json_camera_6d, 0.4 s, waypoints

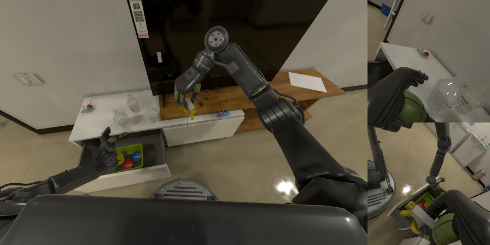R 17 -78 496, 0 57 82, -86 42 -29, 14, tips 16 31 124, 21 61 125, 4 59 125, -12 56 122, -28 58 109. L -401 53 743, 26 -58 78, 96 22 -16, 96, tips 15 12 123, 21 -106 124, 4 -106 125, -13 -107 122, -28 -104 103. Base. Camera 1140, 0 -57 -82
{"right": {"position": [0.017, -0.078, 0.496], "rotation": [0.504, 0.708, -0.494, -0.864, 0.416, -0.285], "gripper": 0.014, "thumb": [0.016, 0.031, 0.124], "index": [0.021, 0.061, 0.125], "middle": [0.004, 0.059, 0.125], "ring": [-0.012, 0.056, 0.122], "little": [-0.028, 0.058, 0.109]}, "left": {"position": [-0.401, 0.053, 0.743], "rotation": [0.077, -0.788, -0.611, 0.964, 0.216, -0.157], "gripper": 0.096, "thumb": [0.015, 0.012, 0.123], "index": [0.021, -0.106, 0.124], "middle": [0.004, -0.106, 0.125], "ring": [-0.013, -0.107, 0.122], "little": [-0.028, -0.104, 0.103]}, "base": [0.000, 0.000, 0.000]}

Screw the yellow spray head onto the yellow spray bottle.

{"right": {"position": [0.017, -0.078, 0.496], "rotation": [0.504, 0.708, -0.494, -0.864, 0.416, -0.285], "gripper": 0.000, "thumb": [0.014, 0.051, 0.117], "index": [0.021, 0.051, 0.122], "middle": [0.005, 0.052, 0.122], "ring": [-0.012, 0.053, 0.121], "little": [-0.028, 0.058, 0.109]}, "left": {"position": [-0.432, 0.050, 0.760], "rotation": [0.069, -0.812, -0.580, 0.977, 0.171, -0.123], "gripper": 0.096, "thumb": [0.015, 0.012, 0.124], "index": [0.021, -0.106, 0.124], "middle": [0.004, -0.106, 0.125], "ring": [-0.013, -0.107, 0.122], "little": [-0.028, -0.104, 0.103]}, "base": [0.000, 0.000, 0.000]}
